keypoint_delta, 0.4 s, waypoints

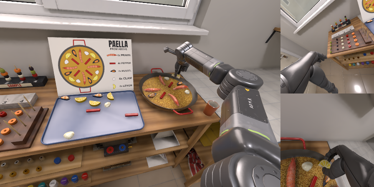R 287 403 703, 0 100 1, 51 0 86, 22, tips 14 28 124, 23 65 125, 6 65 126, -11 43 56, -22 42 51. L -545 239 -45, 0 100 0, 62 0 -78, 96, tips 15 12 123, 21 -106 124, 4 -106 125, -13 -107 122, -28 -104 102. Base. Head -39 34. Camera 480, 6 65 76, 100 -10 0

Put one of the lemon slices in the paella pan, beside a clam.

R493511494517502526501498500t501513497i499494498m500493498r500499500l501500500 L500500500 B500500500 E501500
